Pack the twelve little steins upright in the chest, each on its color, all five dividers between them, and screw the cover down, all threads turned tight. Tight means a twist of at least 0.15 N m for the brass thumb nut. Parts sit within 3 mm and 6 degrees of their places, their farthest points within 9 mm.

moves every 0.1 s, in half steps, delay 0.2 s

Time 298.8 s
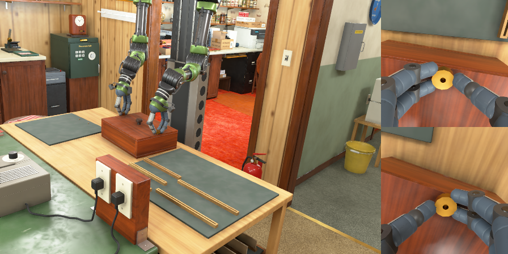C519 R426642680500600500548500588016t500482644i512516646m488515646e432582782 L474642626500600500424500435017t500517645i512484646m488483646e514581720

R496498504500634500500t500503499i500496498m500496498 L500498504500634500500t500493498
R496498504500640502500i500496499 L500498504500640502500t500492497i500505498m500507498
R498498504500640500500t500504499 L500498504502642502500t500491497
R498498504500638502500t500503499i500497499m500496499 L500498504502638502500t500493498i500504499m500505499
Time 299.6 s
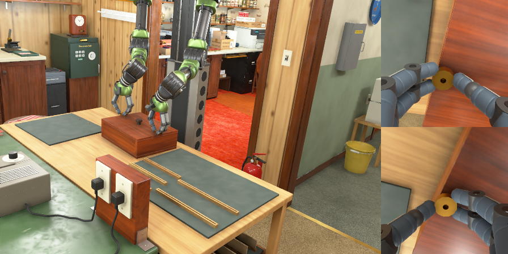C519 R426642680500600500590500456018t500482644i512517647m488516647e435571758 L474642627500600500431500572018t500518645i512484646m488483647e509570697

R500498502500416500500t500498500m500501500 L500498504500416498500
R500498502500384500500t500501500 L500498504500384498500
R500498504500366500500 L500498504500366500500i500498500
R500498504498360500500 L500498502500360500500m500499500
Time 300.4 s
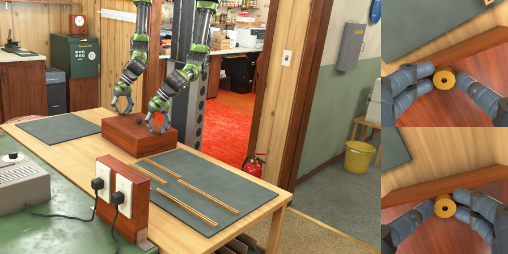C519 R426642680501600501570499571021t500480645i512518647m488517647e433581778 L474642627501600502409501458024t500521645i512480646m488480647e514580716

R498498500498474500500t500501500i500499499m500499499 L498498502498472502500t500502500i500506500m500501500
R498498502498532500500t500505498i500497498m500495498 L500498504500532500500i500506500m500501499
R500500502500584500500t500509497i500494497m500492497 L500500502500584498500t500496499i500502499m500504498
R500500502500616500500i500494498 L500500502500618500500t500492498i500504498m500506498
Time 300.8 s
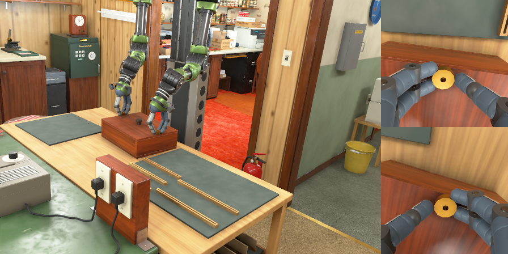C519 R426642680500600500549500587019t500480645i512515646m488517646e432582782 L474642627500600501424500435020t500521646i512484647m488483647e514581720

R498498500500634500500t500507498m500493498 L498498502500634502500t500489497i500506497m500507498
R498498502498642500500 L498498504500640502500i500507497m500508498
R498498502500642502500 L500498504500642502500t500490496i500507497
R498498502500638502500t500504499i500496499m500494499 L500498504502638502500t500493498i500506498m500507498
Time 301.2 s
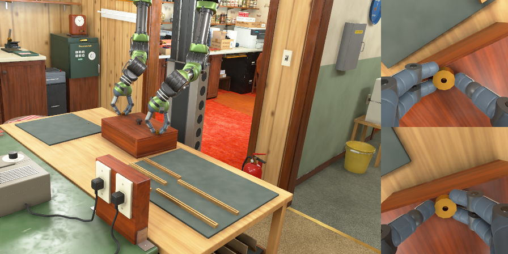C519 R426642680501600500596499529016t500482644i512514646m488516646e434578771 L474642627501600500400501506017t500518645i512485647m488484647e513577709

R498496502502618502500t500501500i500499500m500498500 L500496504502618502500t500498499i500502499m500502499
R498496502502588502500t500499500i500501500m500501500 L500496504502586500500t500501500i500499500m500499500
R496498502502530500500t500498500i500502500m500502500 L498496504502528500500t500502500i500497500m500498500
R498498502500472500500 L498496504502470498500t500503500i500496500m500496500
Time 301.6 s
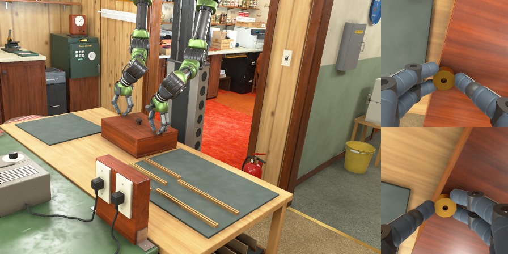C519 R426642680500600499590500457018t500481644i512515646m488516647e435571759 L474642627499600500431500572019t500520645i512484647m488484647e509570697

R498498504500416500500 L500498504500416498500
R500498504500382500500t500501500 L502498504500382498500t500501500
R500498504500366500500 L500498504500366500500i500498500
R500498504500362502500i500498499 L500496504500360502500m500499500
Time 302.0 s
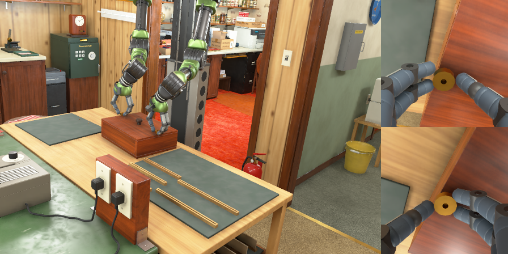C519 R426642680501600500600499493021t500480644i512518646m488518647e435575765 L474642627501600500409501542025t500522646i512481647m488480647e511574703

R498498502498360502500t500501500 L498498502498360502500
R498498502498364502500t500497501i500497500m500496500 L498498500498364500500t500496500i500504500m500504500
R498498500496382500500i500497501m500499500 L498498500498384500500t500495500i500505500m500505500
R498498500496414500500t500501500i500499500m500498499 L498498500496414500500t500495500i500505500m500505500
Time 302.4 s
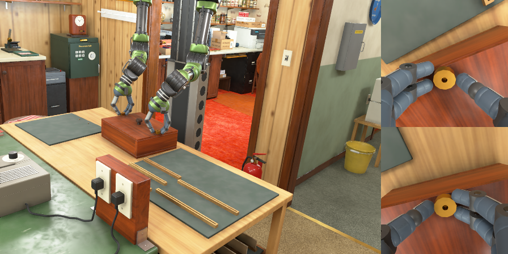C519 R426642680500600501570499571020t500479645i512517646m488517647e433581778 L474642627500600501409501458024t500522646i512480647m488480647e514580716

R498498500498472500500t500506498i500497498m500496498 L500498502498472500500t500500499i500505500m500505500
R498500502500532500500t500509497i500495497m500493497 L500500504498530500500t500498499i500502499m500503499
R500500502500586500500 L500500504500584500500t500494498i500503498m500505498
R500500502500618500500t500505499i500496499m500494498 L498500502500618500500t500489496i500505497m500506497
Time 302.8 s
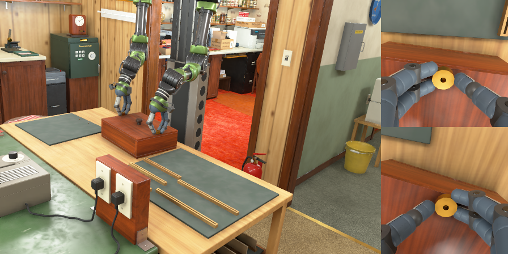C519 R426642680500600500549500587017t500482644i512515646m488516646e432582782 L474642627500600500424500435019t500520645i512484647m488484647e514581720

R498498502500634500500t500503500i500498500m500495499 L498498502500636502500t500488496i500506498m500506498
R498498504500640500500t500504499i500497499 L500498504500640502500
R498498504500642502500t500505499i500496499m500494499 L500496504500640502500t500490497i500507498
R500498504502638502500t500504499m500495499 L500496504502636502500t500493498i500505498m500505498
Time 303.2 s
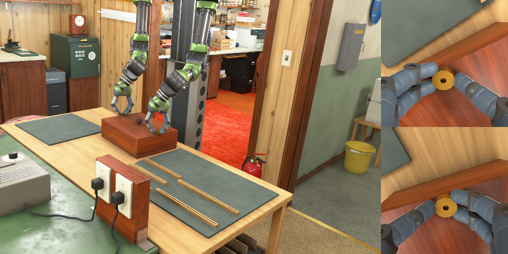C519 R426642680501600500596499529016t500482644i512516646m488516646e434578772 L474642627501600500400501507017t500518645i512484646m488484646e513577709

R498498504502620502500t500501500i500499500m500498500 L500496504502618502500t500498499i500502499m500502499
R498498504502588502500t500499500i500501500m500501500 L500496504502588500500t500501500i500499500m500499500
R498498504502530500500t500498500i500503500m500503500 L500496502500528500500t500502500i500498500m500498500
R498498502502470500500t500498500i500502500 L500496502500470498500t500502500i500498500m500497500
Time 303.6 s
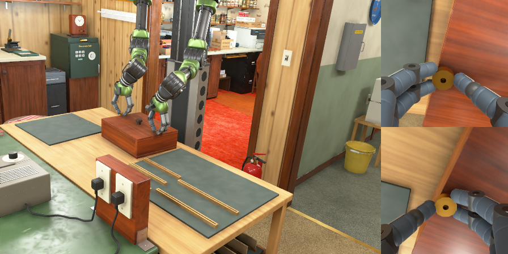C519 R426642680500600499590500457017t500482644i512516646m488516647e435572759 L474642627499600500431500572019t500519645i512483646m488483646e509570697

R498498502500416500500 L500498504500416498500i500498500m500498500
R500498504500384500500t500501500 L500496504500382500500
R500498504500366500500t500501500 L500496504500364500500i500498500m500498500
R500496504500362500500 L500496502500360500500
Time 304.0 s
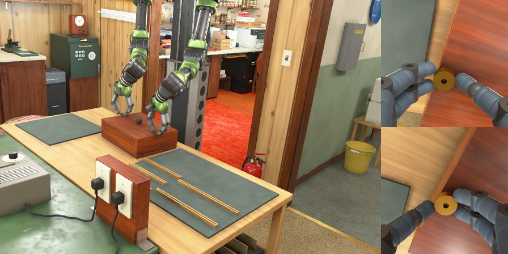C519 R426642680501600500600499493021t500480644i512519646m488519647e435575765 L474642627501600500409501542023t500521645i512481646m488481646e511574703

R500498502498360502500 L498498502500360500500
R500500502498364502500t500498501i500497500m500496500 L498500500498364502500t500501500i500504500m500504500
R500500500496382502500i500496501m500495500 L498498500496384502500
R498498500496414500500m500495500 L498498500496414502500i500504500m500505500
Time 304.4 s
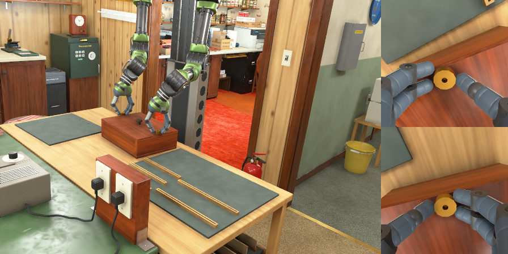C519 R426642680500600501570499571021t500480645i512518646m488518647e433581778 L474642627501600502409501458024t500522645i512480646m488480646e514580716

R498498500498472500500i500500499m500499500 L498498502498472500500i500504500m500505500
R498498502500532500500t500504499i500497499m500497499 L498500504500530500500t500499500i500501500m500501500
R498500502500586500500t500508498i500495498m500494498 L498500504500586500500t500495499i500503499m500503499
R498500502500618500500t500510497i500493498m500492497 L500500502500618500500t500492498i500505498m500505498
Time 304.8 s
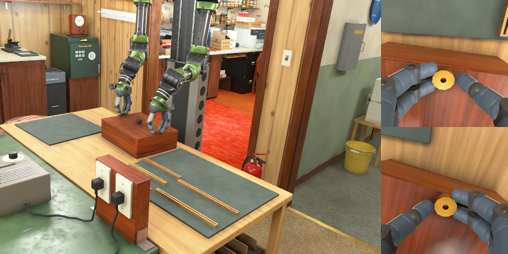C519 R426642680500600500549500587020t500479645i512517646m488516647e432582782 L474642627500600500424500435022t500522645i512483647m488484647e514581720

R498500502500634500500t500508497 L498498502500634502500t500492497i500506497m500506497
R498498502500640502500t500508497i500493498m500491497 L498496502500640502500t500492498i500508498m500507498
R498498504500642502500 L498496504500642502500t500493498i500507498
R498498504500638502500t500506498i500494498m500493498 L500496504500638502500t500495499i500505499m500505499
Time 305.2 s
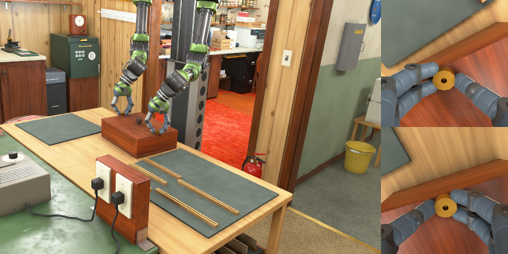C519 R426642680501600500596499528016t500482644i512515646m488515647e434578771 L474642627501600500400501507016t500518644i512485646m488486646e513577709

R498498504502618500500t500502499i500498499m500498499 L498496504502618502500t500498499i500501499m500502499
R498496504502586500500t500499500i500501500m500501500 L498496504502586500500t500501500i500499500m500499500
R498496504502528500500t500498500i500502500m500503500 L498496504502528500500t500502500i500498500m500498500
R498496502502470500500t500497500i500503500m500503500 L498494502500470498500
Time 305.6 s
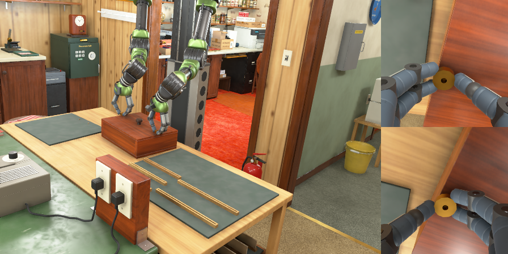C519 R426642680500600499590499457018t500481645i512516646m488516647e435571759 L474642627499600500431500572017t500519645i512484646m488485646e509570697

R498498502500416500500t500498500 L500496502500416498500
R500498504500382500500t500501500 L500496504500382498500m500500499
R500498504500366500500t500501500 L502496504500366500500
R500496504500360502500i500501500m500503500 L500496504500360500500
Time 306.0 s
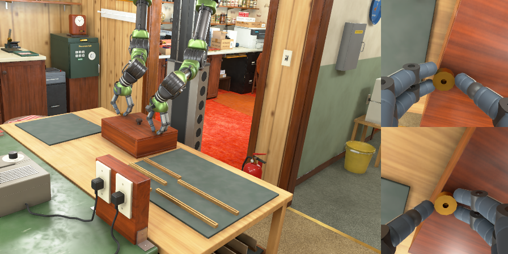C519 R426642680501600500600499493022t500479645i512519646m488518647e435575765 L474642626501600500409501542021t500521645i512483646m488483646e511574703

R500498502498360502500t500499500i500502500 L500498502500360502500t500499499
R498500502498364502500t500502501i500496500m500495500 L498500502498364500500t500498501i500503501m500502501
R498500500498384500500t500503501m500494500 L498500500498382500500t500502501i500504500m500503501
R498500500496410500500t500498501 L498500500496408500500i500505500
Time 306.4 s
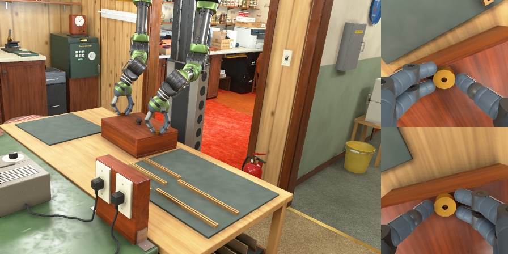C519 R426642680500600501570499571023t500479645i512519646m488520647e433581778 L474642627501600502409501458020t500521645i512483646m488483646e514580716

R500498500496446500500i500498500m500499500 L498498500496446502500t500499499i500501499m500501499
Rt500504499i500497499m500496499 Lt500494498i500504498m500504498
R498500502t500509497i500494498m500494498 L498498502500494500500t500490497i500506497m500507497
Rt500512496i500492497m500492497
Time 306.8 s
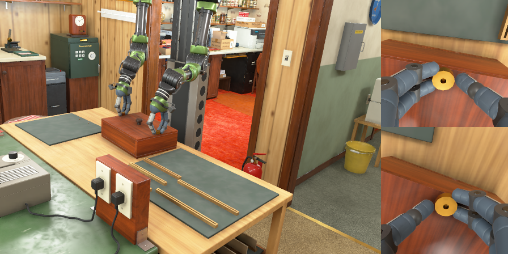C519 R426642680500600499536501593020t500479646i512517647m488516647e431582783 L474642626499600500434499425018t500520645i512485646m488483647e514582722

R498500502500500500500m500492497 Li500507498m500508498
R498498504500504500500i500491497 L498498504500504500500t500496499i500505499m500506498
R498498504500526500500m500491497 L498498504500528500500i500506498m500507498
R496498504500556500500 L498498506500556500500t500494498m500508497
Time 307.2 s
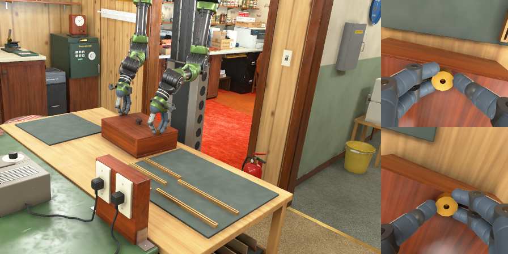C519 R426642680500600499536501593015t500483645i512517646m488515647e431582783 L474642626500600500434500425016t500517644i512486646m488483647e514582721

R498500504502592500500 L498498506500592500500i500507498
R498500504500620500500 L498498506500618500500
R498500504500634500500 L498498504500634500500t500496499i500504499m500504499
R498498504500640500500 L498498506500640502500
